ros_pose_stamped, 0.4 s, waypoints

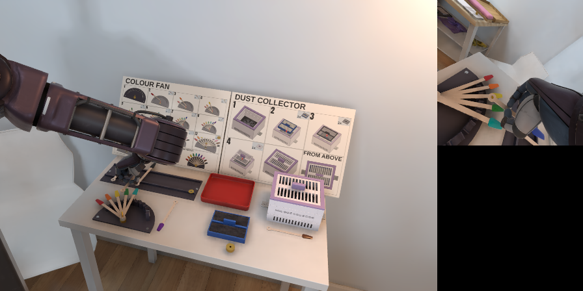R 264 -453 55, -1 2 -100, 85 52 0, 0, tips 15 29 91, 16 45 92, 5 36 54, -9 34 49, -17 32 46. Base. Camera -502 -142 722, 63 -56 -55, -64 -76 5
pose: {position: {x: 0.2637, y: -0.4526, z: 0.0546}, orientation: {x: -0.489, y: -0.872, z: -0.005, w: 0.008}}
gripper: {position: 0.0000}
thumb: {thumb_x: 0.0148, thumb_y: 0.0286, thumb_z: 0.0907}
index: {index_x: 0.0160, index_y: 0.0448, index_z: 0.0920}
middle: {middle_x: 0.0054, middle_y: 0.0365, middle_z: 0.0543}
ring: {ring_x: -0.0085, ring_y: 0.0335, ring_z: 0.0495}
little: {little_x: -0.0169, little_y: 0.0318, little_z: 0.0455}
base: {forward: 0.0000, left: 0.0000, turn_left: 0.000}

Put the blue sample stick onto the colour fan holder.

pose: {position: {x: 0.1979, y: -0.4185, z: 0.0535}, orientation: {x: -0.512, y: -0.859, z: -0.008, w: 0.016}}
gripper: {position: 0.0005}
thumb: {thumb_x: 0.0156, thumb_y: 0.0340, thumb_z: 0.0882}
index: {index_x: 0.0167, index_y: 0.0407, index_z: 0.0896}
middle: {middle_x: 0.0054, middle_y: 0.0365, middle_z: 0.0544}
ring: {ring_x: -0.0083, ring_y: 0.0338, ring_z: 0.0494}
little: {little_x: -0.0161, little_y: 0.0317, little_z: 0.0459}
base: {forward: 0.0000, left: 0.0001, turn_left: 0.000}
